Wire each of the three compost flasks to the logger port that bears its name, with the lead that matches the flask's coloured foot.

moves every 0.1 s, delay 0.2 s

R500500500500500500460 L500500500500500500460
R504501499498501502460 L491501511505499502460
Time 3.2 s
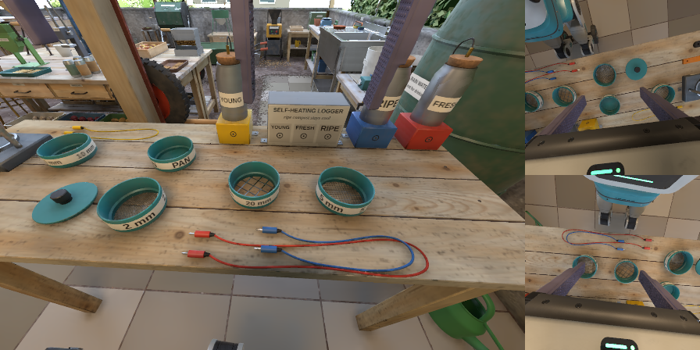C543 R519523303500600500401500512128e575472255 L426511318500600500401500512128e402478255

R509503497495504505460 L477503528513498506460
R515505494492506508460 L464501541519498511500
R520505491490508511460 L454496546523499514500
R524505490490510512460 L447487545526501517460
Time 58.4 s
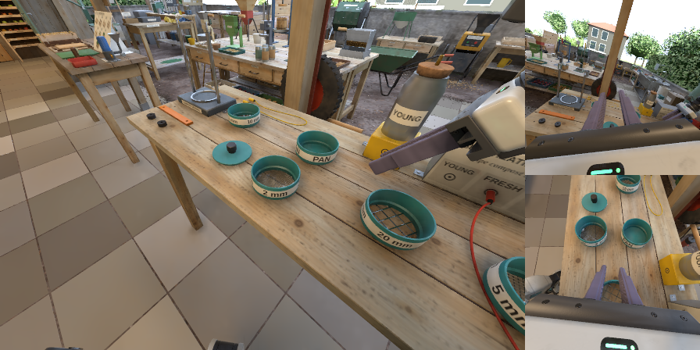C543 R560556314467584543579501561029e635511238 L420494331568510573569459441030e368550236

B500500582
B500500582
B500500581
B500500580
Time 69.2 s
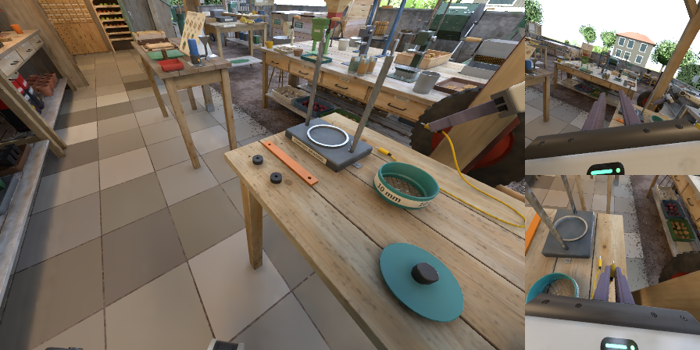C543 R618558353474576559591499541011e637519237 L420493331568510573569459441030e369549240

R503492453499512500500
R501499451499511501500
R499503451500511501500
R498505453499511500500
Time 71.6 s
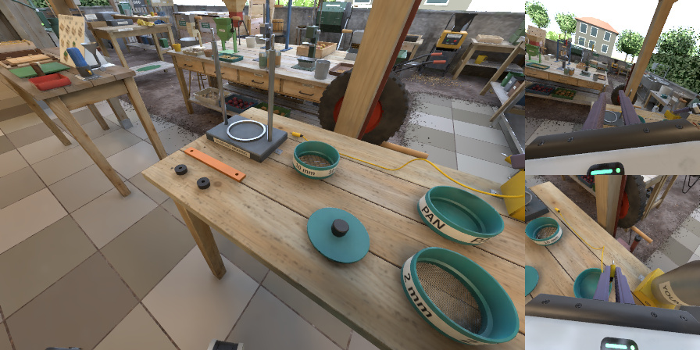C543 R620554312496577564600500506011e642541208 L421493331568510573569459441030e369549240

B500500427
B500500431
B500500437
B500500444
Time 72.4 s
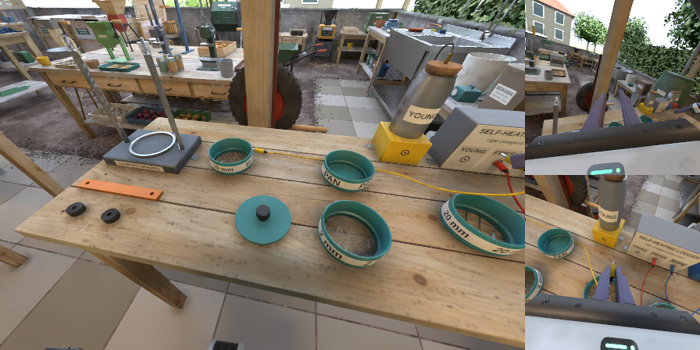C543 R620554312496577564600500506011e642541208 L421493331568510573569459441030e369549240

R499500500500499500500 L499500499 B500500491
R499500501 L498500499
hold
hold
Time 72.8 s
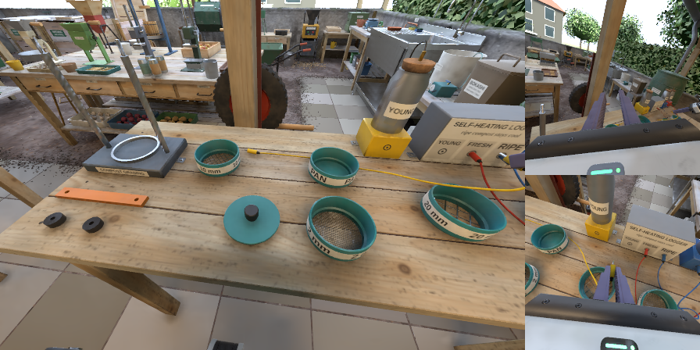C543 R620554313496577564600500507011e642541208 L420494331568510573569459441030e369549240

hold
R506500513500502500500
R513500527500505500500
R518505538500508500500
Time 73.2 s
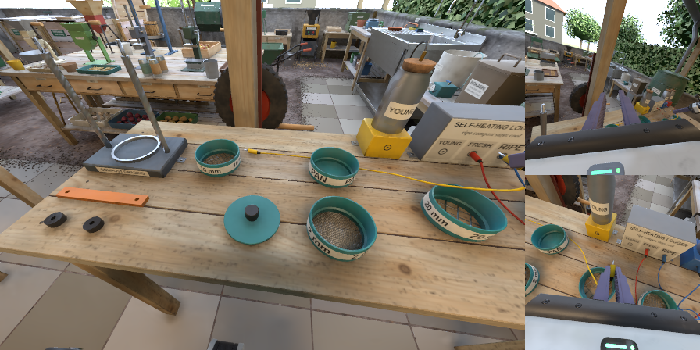C543 R621554315496577564600500506011e642539210 L420493331568509573569459441030e369549240

R521511544501509500500
R519521541501509500500
R514530534501509500500
R509531525502506499500
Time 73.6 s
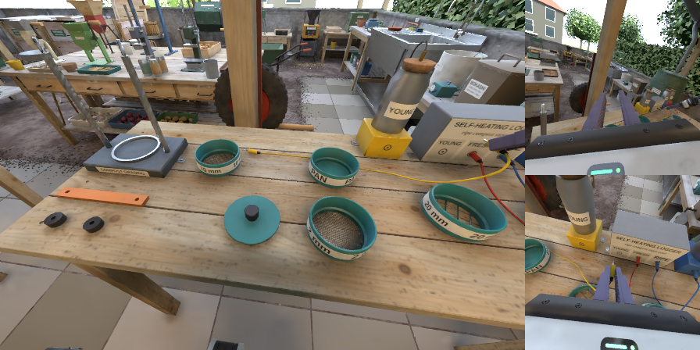C543 R629559332504577563600500494011e642530220 L420494331568510573569459441030e369549240

R505529516501503499500
R503524509501502500500
R501517506e500499501
R500509503
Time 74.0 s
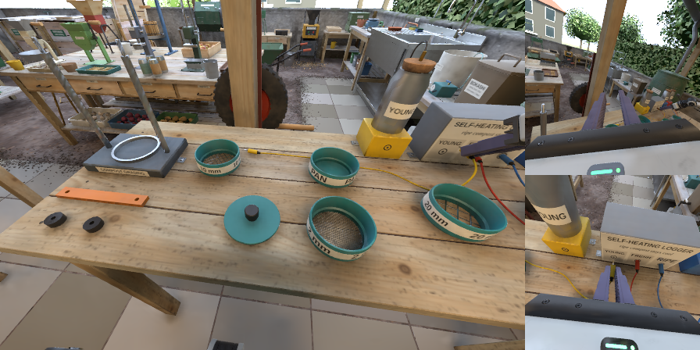C543 R632572341508576564599500487011e642529225 L420494331568510573569459441030e369549240

hold
hold
hold
hold
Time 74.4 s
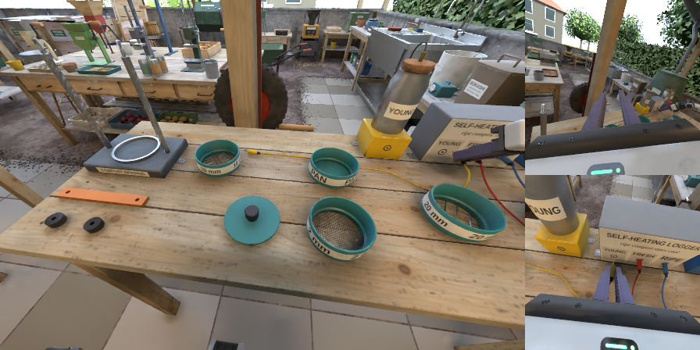C543 R632574341508576564599500487011e641529225 L420494331568510573569459441030e369550240

R501504505
R502508510
R502510510
R501510507
R501507505500500500500
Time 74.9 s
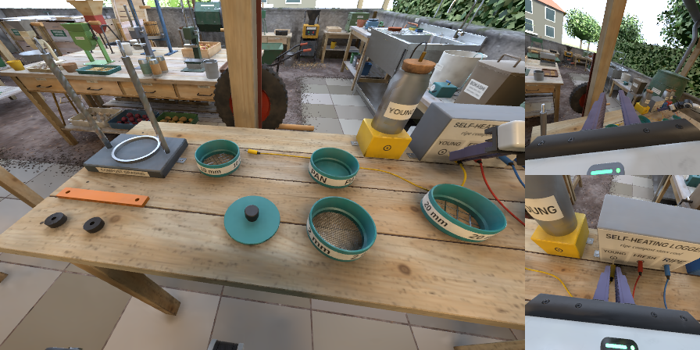C543 R632577345508576564599500487011e641528228 L420494331568510573569459441030e369550240

R501503504
R500500507
R500500509
R501500506
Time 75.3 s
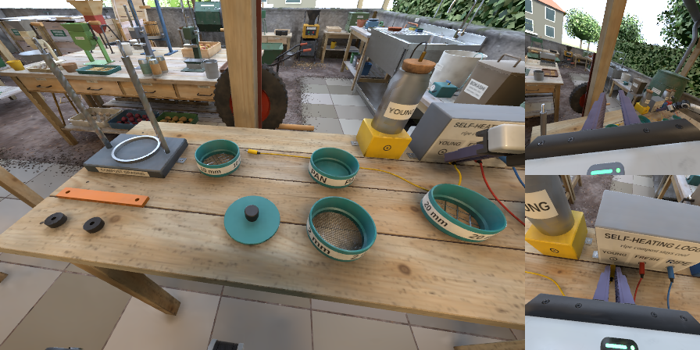C543 R633579347508576564599500487011e641527230 L420494331568510573569459441030e369550240

hold
hold
R501500508
R502500515
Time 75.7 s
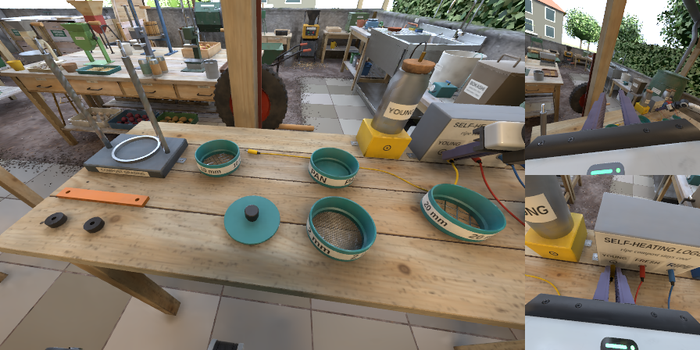C543 R633579348508577564599500487011e640527232 L420494331568510573569459441030e369550240

R502500517
R503499519
R503499516
R502499514
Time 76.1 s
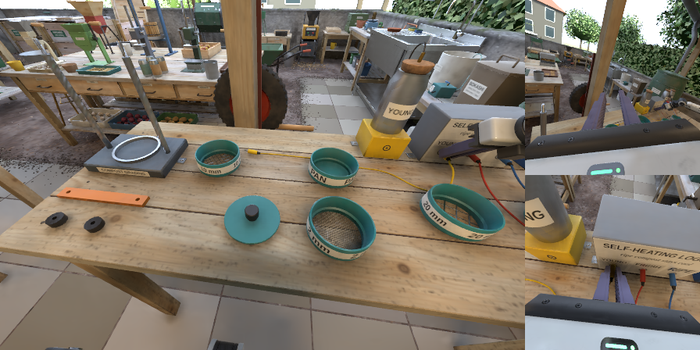C543 R633580352508579561599500487012e639525237 L420494331568509573569459441030e369550241

R501499505e501500495 L500501502
R500499498e503502489 L500501502
R500499497e502501493
Re501500496
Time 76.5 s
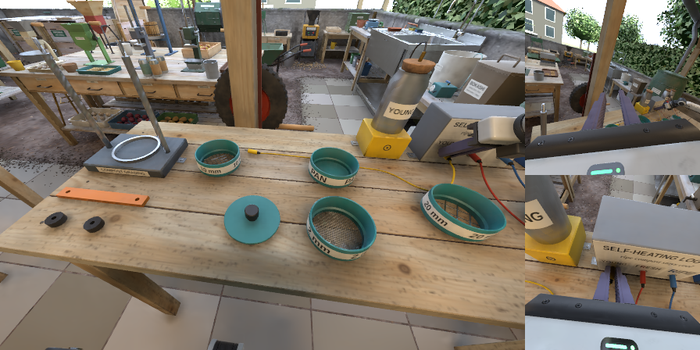C543 R633579352508577563599500487011e639524235 L420494331568510573569459441030e369549240

L500500500
hold
R500500500
hold
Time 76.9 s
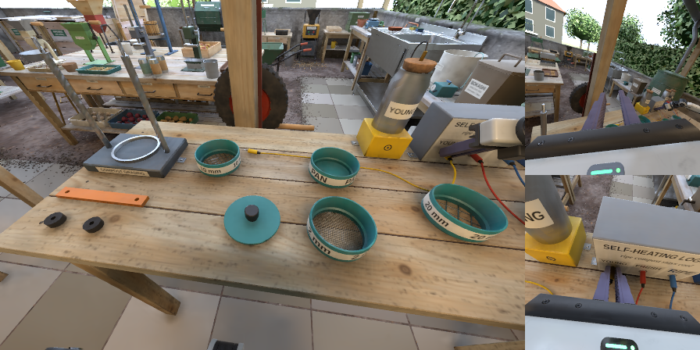C543 R633579352508576564599500487011e639524234 L420494331568510573569459441030e369549240

hold
hold
R500500499500500500518
hold
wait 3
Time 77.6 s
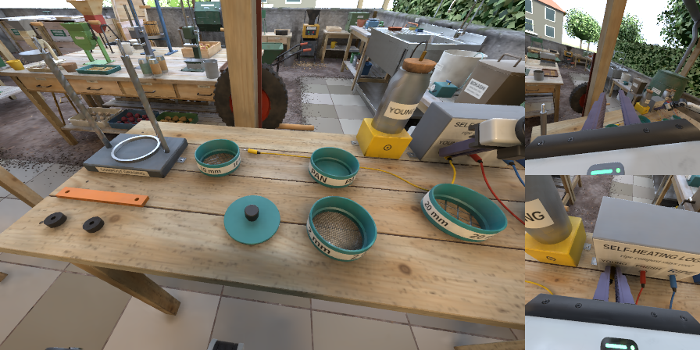C543 R633579352508576564599500487011e639524234 L420494331568510573569459441030e369549240

hold
R500499499
R499490494
R497479486
R491469481500498500500
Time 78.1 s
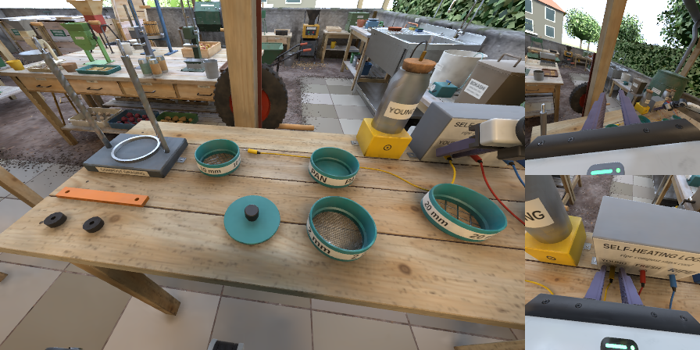C543 R633579351508577564599500487029e640525233 L420494331568510573569459441030e369549240

R482464480500494500500
R468468487499489500500
R456477495499486500500
R449488503500484500500e496488510
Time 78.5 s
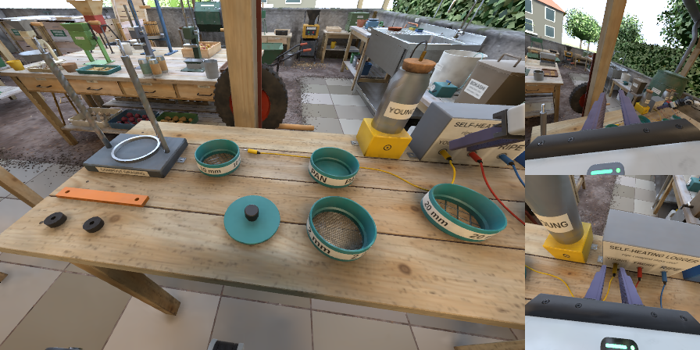C543 R627565343504576565600500493029e641525228 L420493331568510573569459441030e369549240

R448495507500484500500e494486515
R448499510500484500500e493487519
R448501511500484501500e492488521
R448501510500484501500
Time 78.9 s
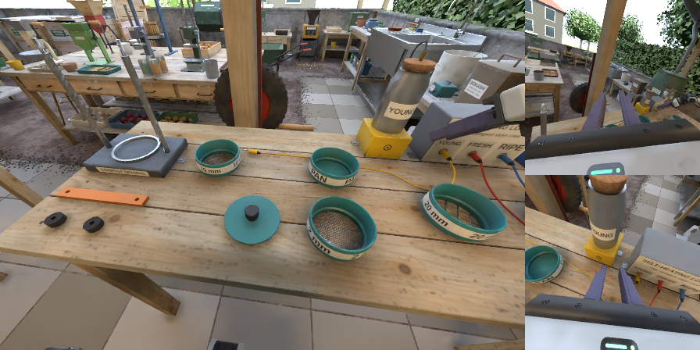C543 R605560345490577564599499517029e638519234 L420493331568510573569459441030e369549240

R448500510500484500500
R448501510500484500500
R448501510500483501500
R448500510500484501500
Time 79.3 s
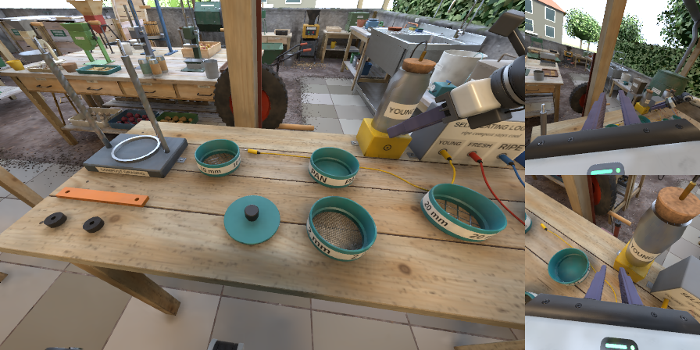C543 R581560349474577559591499541029e633515246 L420494331568510573569459441030e369549240

R448500510500484500500e480492530
R449500509500484500500e478494530
R449500509500484500500e477499531
R449501509500484501500e475502532
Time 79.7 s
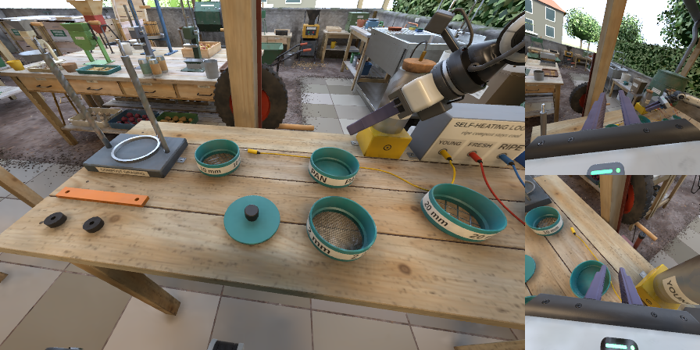C543 R558560354460577550578500562029e624512259 L420494331568510573569459441030e369549240

R449501509501484501500e473503531
R449501509501484500500
R450501509500484500500
R451506509500485500500
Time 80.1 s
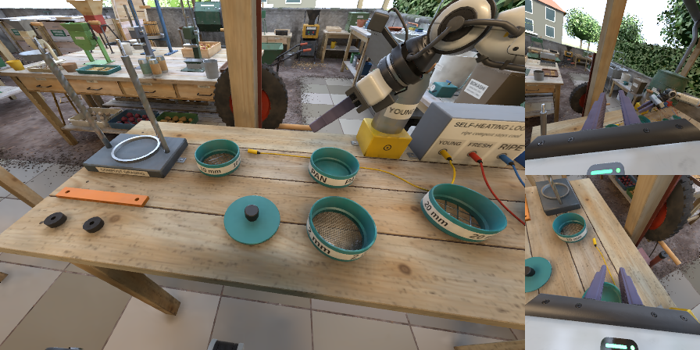C543 R535561358449577538560500580029e612513274 L420494331568510573569459441030e369549240

R452512508501485501500
R461520506501487501500
R473528505500490500500
R486527503500494500500
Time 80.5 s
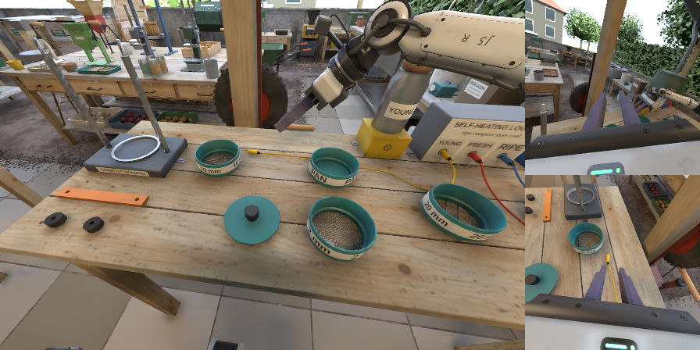C543 R513565362441577525539500592029e596520286 L420494331568510573569459441030e369549240

R496523501
R500513500
hold
hold
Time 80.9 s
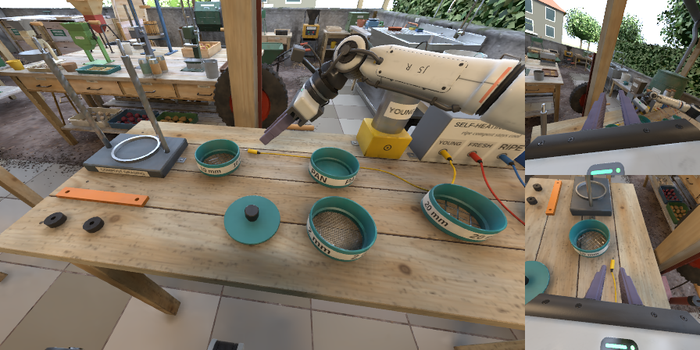C543 R508576363439577520532501595029e593525288 L420494331568510573569459441030e369549240

hold
hold
R493510503
R485519505501500500500
R482522506
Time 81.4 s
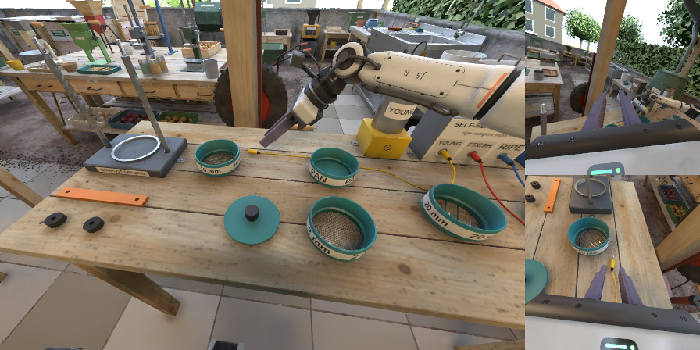C543 R508576363439577521533500594029e592526289 L420494331568510573569459441030e369549240

R485519506
R488514504
R492509503500500500470
R496505502
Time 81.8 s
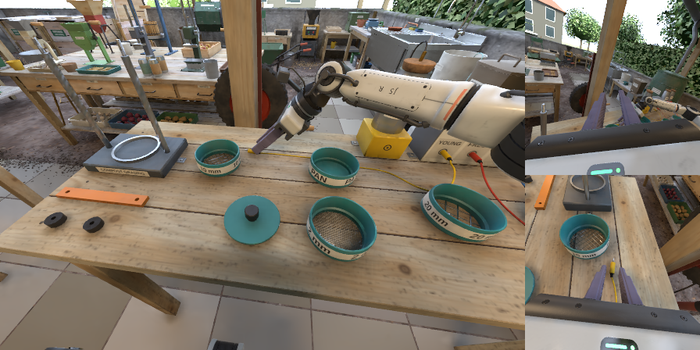C543 R500585365439577521533500595029e586531291 L420494331568510573569459441030e369549240

R498502500
hold
R500500500
hold
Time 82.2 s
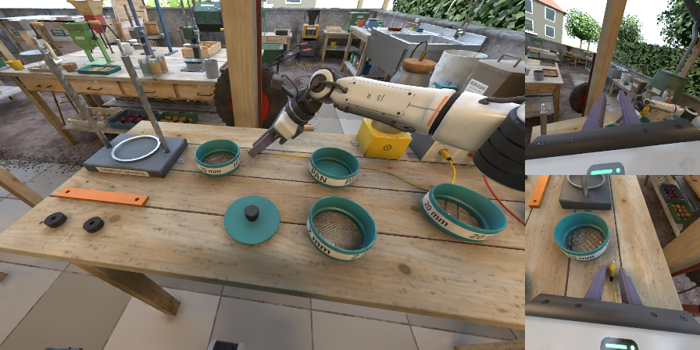C543 R499587366439577521532500595021e584532292 L420494331568510573569459441030e369549240

hold
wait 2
R511492499
R524483497500501500500e519486493
R534475496500505501500
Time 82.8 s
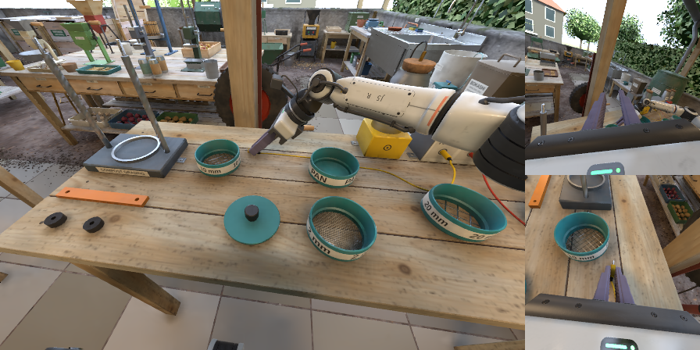C543 R499587366440577521532500595011e586531291 L420494331568510573569459441030e369549240

R539473496500509500500
R540472498500513500500
R539473498499516500500
R539473498499518500500
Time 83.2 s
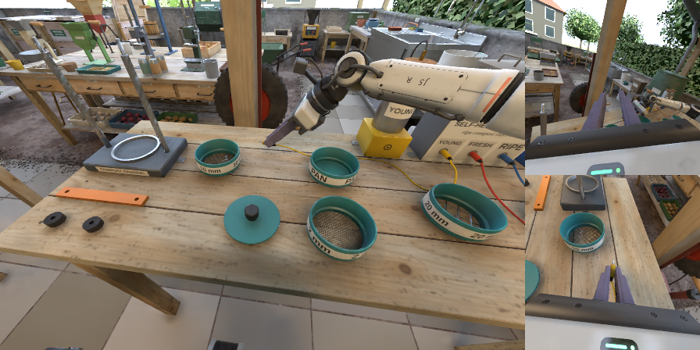C543 R515576364442576528542499591011e600521284 L420493331568510573569459441030e369549240

R539473498500518499500
R540474497500518499500
R540475497499518500500
R541478495499518500500
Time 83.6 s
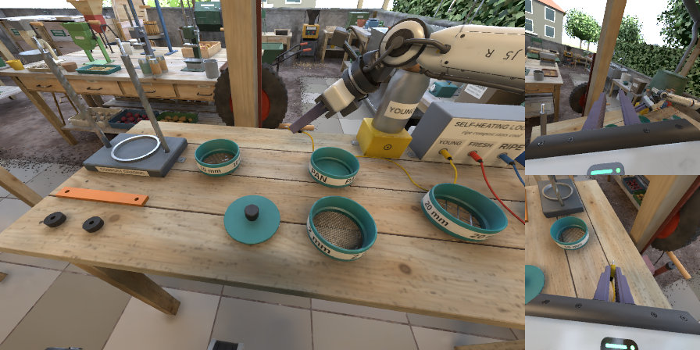C543 R532563363451576543565499576011e611511273 L420493331568509573569459441030e369549240

R542481492500518499500e517482473
R543484488500518500500e517484471
R544488485499518500500
R545493483499518500500
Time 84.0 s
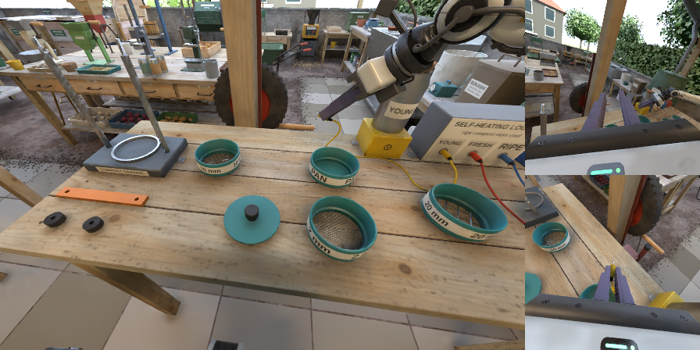C543 R551554360465576555584499555011e619504261 L420494331568509573569459441030e369549240

R544496481499518499500
R543500478499518499500
R542504478500518500500e515502471
R541510480500518500500e516510476
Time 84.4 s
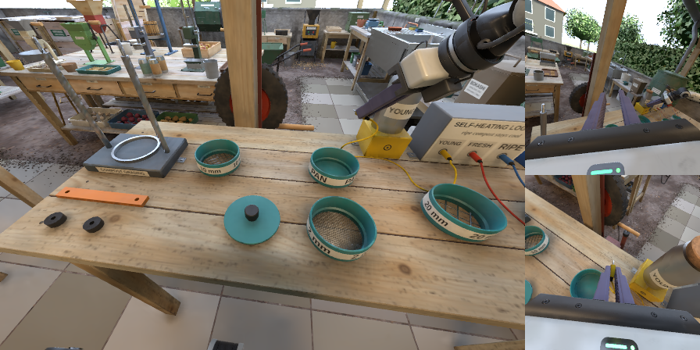C543 R571551352481577562596500529011e627503247 L420494331568510573569459441030e369549240

R540517482499518500500e515517483
R534526489499517500500e510515491
R526532497499516499500e506514500
R516532503500512499500e502514509
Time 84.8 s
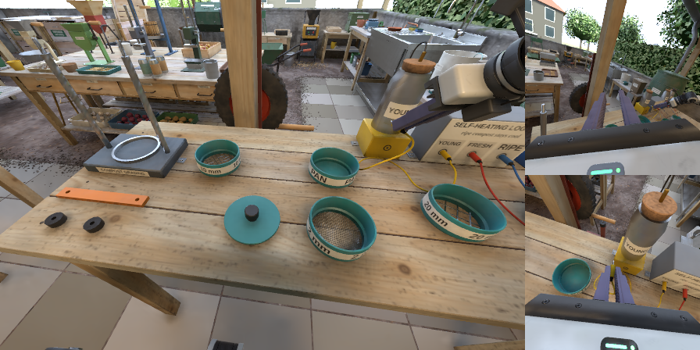C543 R589557344498577564600500502011e634510239 L420494331568510573569459441030e369549240

R508530506500507500500
R503523507500503500500
R501516506
R500508503
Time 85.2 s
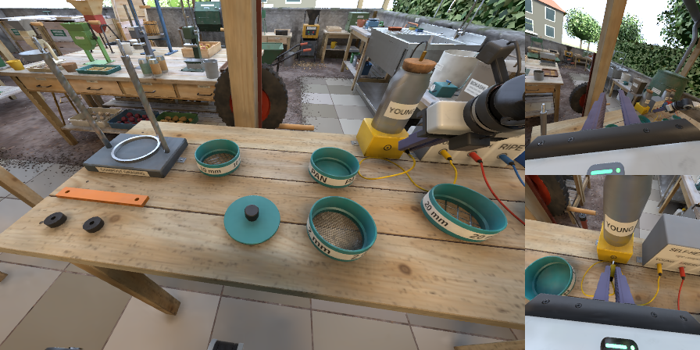C543 R595571345509577563599500487011e634514243 L420494331568510573569459441030e369549240

hold
hold
R500500500
hold
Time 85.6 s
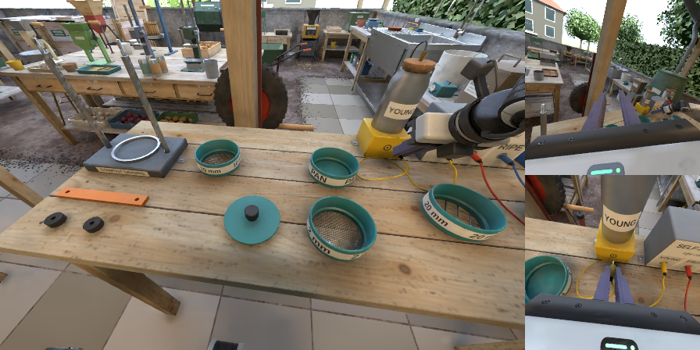C543 R595574346509577563599500487011e634515244 L420494331568510573569459441030e369549240

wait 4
R500500501
hold
hold
hold
R500504505
R501508511
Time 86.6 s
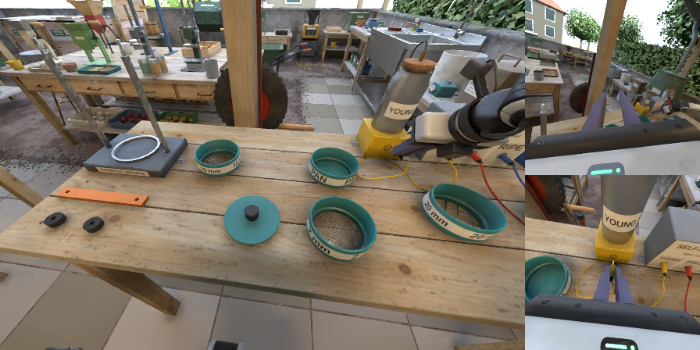C543 R595574346509577563599500487011e634515244 L420494331568510573569459441030e369549240

R501511511
R500510507
R501507504
R501503504
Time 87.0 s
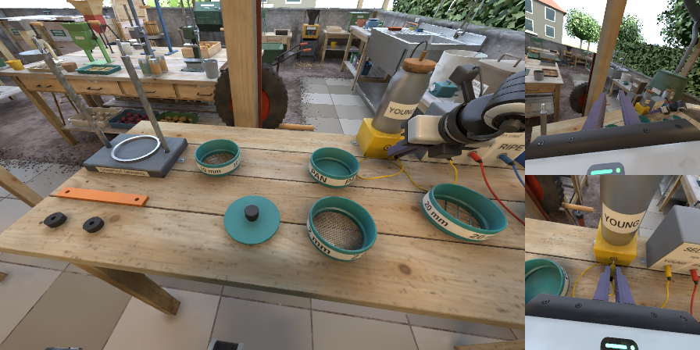C543 R595578350509577563599500487011e633515247 L420494331568510573569459441030e369549240

R501501507
R500500509
R500500506
hold
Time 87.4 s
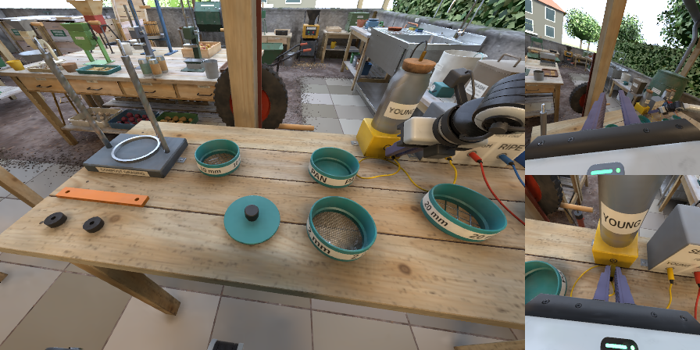C543 R596579353509577563599500486011e632515249 L420494331568510573569459441030e369549240

L500500500
hold
R500500504
R500500509
R501500514
R501499517e494497509
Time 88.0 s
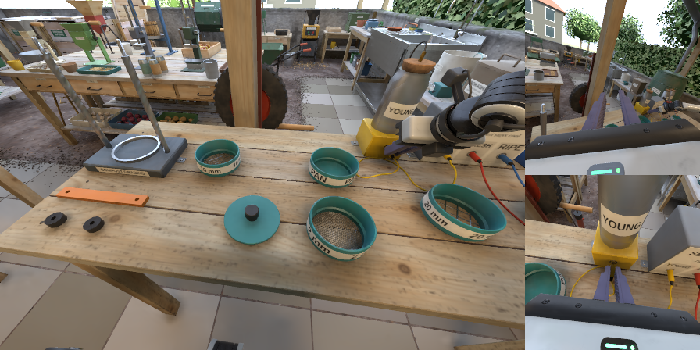C543 R596579354509577563599499486011e631515251 L420493331568510573569459441030e369549240

R502499521503499500500e494497509
R501499517
hold
R500499508
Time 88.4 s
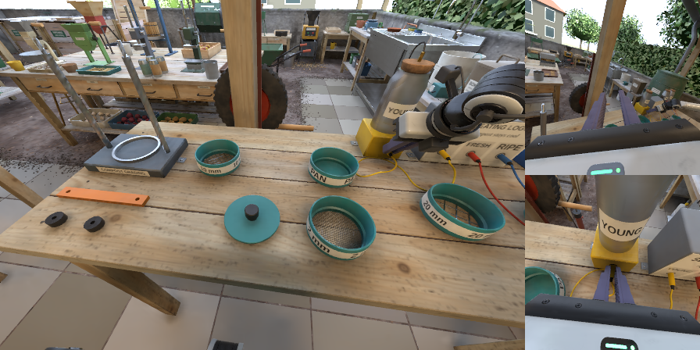C543 R596579357509579560599499487011e629514254 L420493331568509573569459441030e369550241

R499499501
R499499500
hold
R499499500
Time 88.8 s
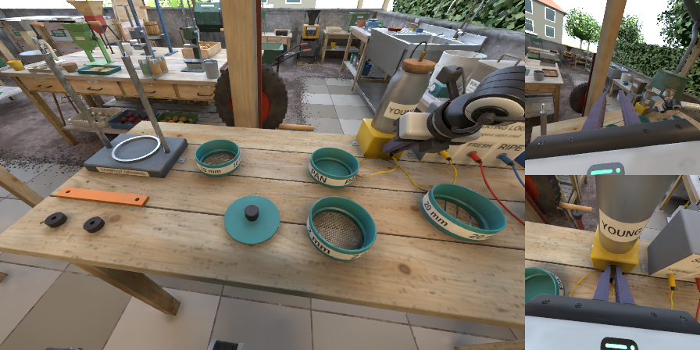C543 R596579356509577563599499486011e630515251 L420494331568510573569459441030e369549240

hold
R499499500501500501519
L500500500
R499499500500500500500
hold
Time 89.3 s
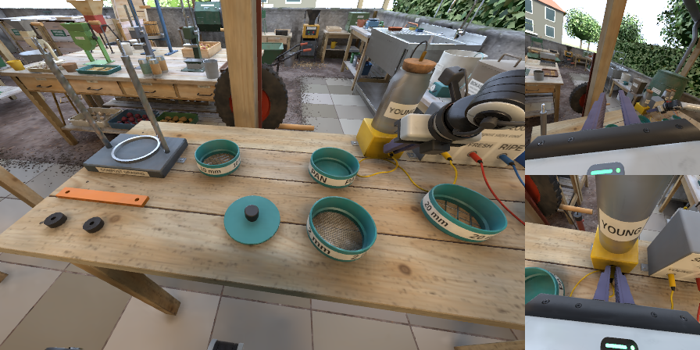C543 R596579356509577563599500486011e631515251 L420494331568510573569459441030e369549240

R501498499
R500489493
R499478486
R498468478500499500500
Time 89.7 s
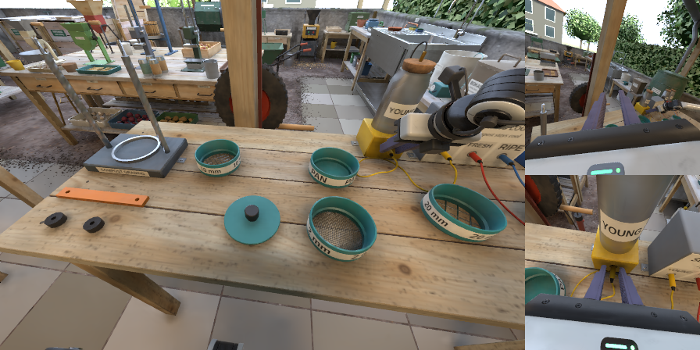C543 R596578355509577563599500486030e631514250 L420494331568510573569459441030e369549240

R498464471
R499465465498497500500e509496471
R500469460497495500500e510501468
R502476456497494500500e512510467
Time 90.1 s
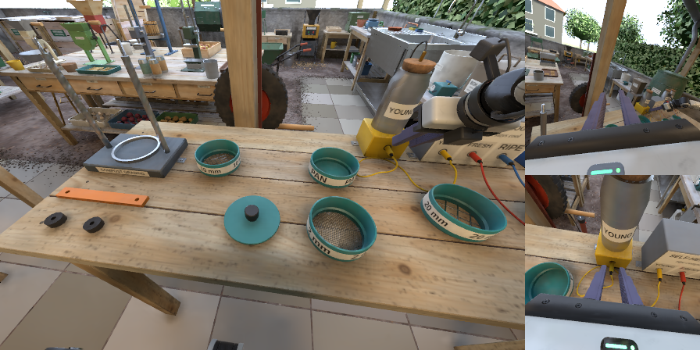C543 R595564345508577564599500488030e635513239 L420494331568510573569459441030e369549240

R503481454497494500500e512516467
R504483452496493501500e510519468
R504485452495492500500
R503485454496492500500
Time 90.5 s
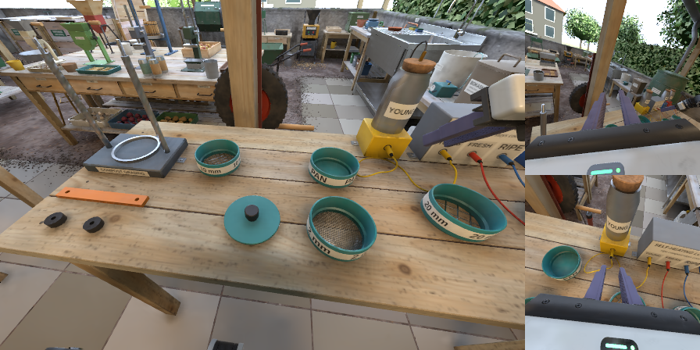C543 R596553325502579561600500497030e640519224 L420493331568510573569459441030e369549240

R503487457496493500500
R504489465496495500500
R503493475497496500500
R501497487
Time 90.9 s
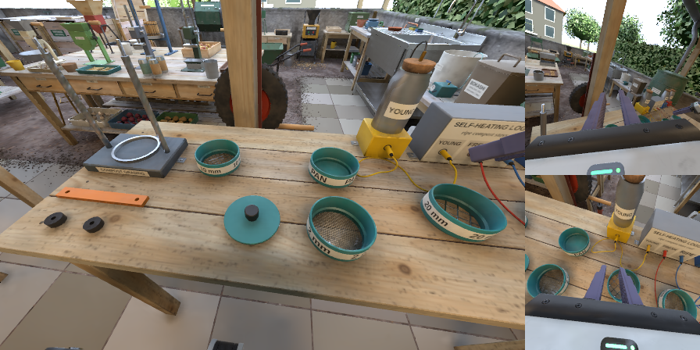C543 R598546306495582557600500508030e642529215 L420494331568510573569459441030e369549240

R500499496
hold
hold
hold
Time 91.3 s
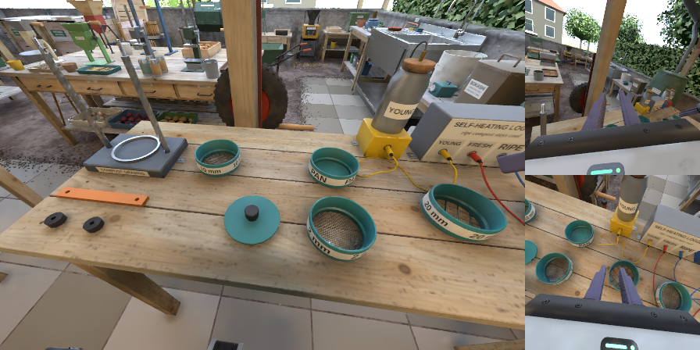C543 R598545300494583556599500511030e642530214 L420494331568510573569459441030e369549240

hold
hold
hold
hold
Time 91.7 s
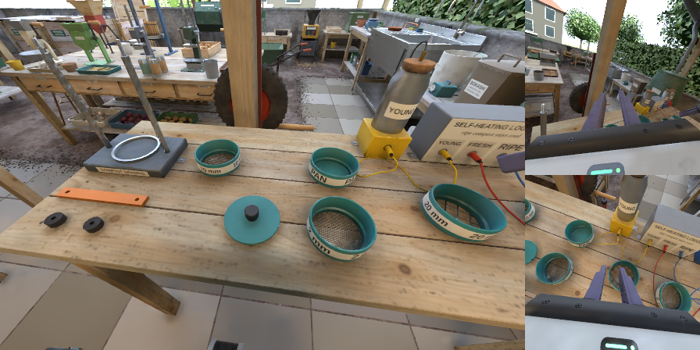C543 R598545301494583555599500511030e642530214 L420494331568510573569459441030e369549240

hold
hold
hold
hold
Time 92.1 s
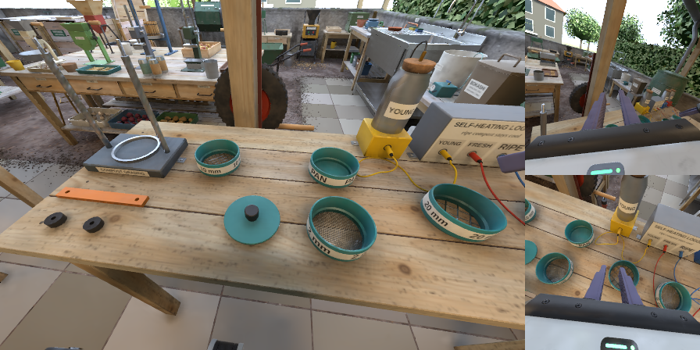C543 R598545301494583555599500511030e642530214 L420494331568510573569459441030e369549240

done
